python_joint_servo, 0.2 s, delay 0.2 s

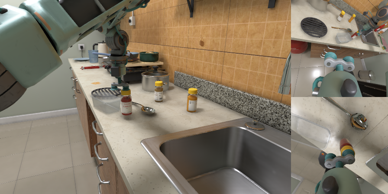R joints 122 20 54 89 68 -30 144, 577 -189 122, 0 -2 -100, 18 -98 2, 0. L joints 137 40 22 96 -13 -41 125, 601 205 219, 19 -78 -59, -84 -45 32, 40. Torso joints 635. Camera -101 -570 334, 88 36 -30, 37 -93 0
right.servo_j([2.129, 0.358, 0.943, 1.550, 1.187, -0.515, 2.511])
right.gripper.move(0.000)
left.servo_j([2.397, 0.695, 0.391, 1.676, -0.226, -0.724, 2.177])
left.gripper.move(0.040)
torso.move(0.635)

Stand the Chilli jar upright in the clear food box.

right.servo_j([2.216, 0.189, 0.889, 1.348, 1.180, -0.754, 2.394])
left.servo_j([2.399, 0.696, 0.391, 1.673, -0.225, -0.728, 2.179])
torso.move(0.633)
